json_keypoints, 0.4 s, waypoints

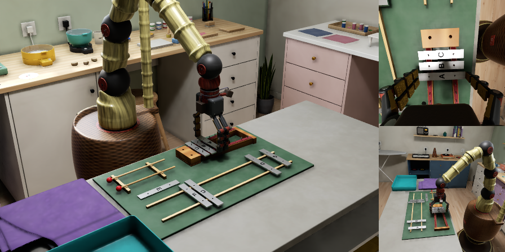R 518 101 44, 0 1 -100, -100 0 0, 122. Base. Camera 1610 -793 789, -72 54 -44, 60 80 -1
{"arm": {"points": [518.4, 99.8, 163.8, 589.7, 101.2, 43.8, 447.2, 101.4, 43.8]}, "base": [0.0, 0.0, 0.000]}

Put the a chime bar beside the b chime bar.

{"arm": {"points": [517.1, 98.7, 160.0, 584.9, 101.6, 40.5, 451.0, 100.6, 39.5]}, "base": [0.0, 0.1, 0.000]}
